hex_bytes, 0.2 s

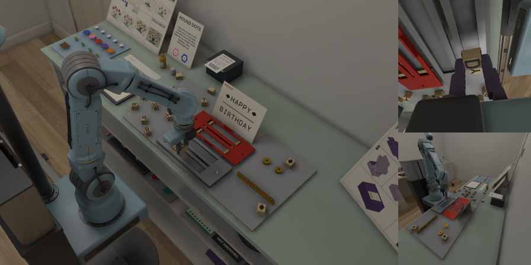R -48 1015 869, 0 100 -1, -73 -1 -68, 23. Camera 1087, 0 74 67, 100 0 0

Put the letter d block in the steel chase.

7F47F98807357F5801D22
